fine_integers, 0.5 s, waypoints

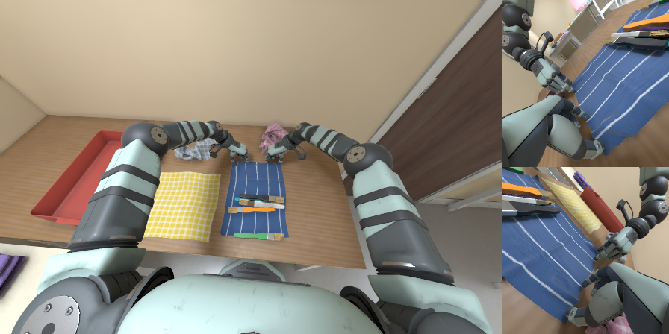R 594 -56 18, -5 0 -100, -1 100 0, 26, tips 12 12 105, 13 66 106, 5 36 63, -8 34 55. L 585 96 17, -5 0 -100, -10 100 1, 26, tips 13 -13 105, 12 -66 105, 5 -37 62, -8 -34 56. Base. Head 5 55. Camera 128 7 640, 57 5 -82, 9 -100 0
59407,-5588,1820,166,-30919,-31,2617,1227,1238,10458,1264,6585,10561,509,3645,6264,-836,3378,5550,58534,9636,1684,1539,-30835,-78,2597,1254,-1264,10452,1248,-6573,10505,505,-3669,6206,-849,-3366,5577,0,0,0,878,9606

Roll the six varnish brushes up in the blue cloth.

57756,-8567,6467,169,-31460,-89,2634,1238,1182,10422,1266,6572,10564,509,3638,6266,-837,3433,5522,57111,12245,6445,767,-31348,15,2629,1263,-1214,10421,1212,-6645,10527,506,-3672,6219,-850,-3372,5533,-3,0,0,873,9606
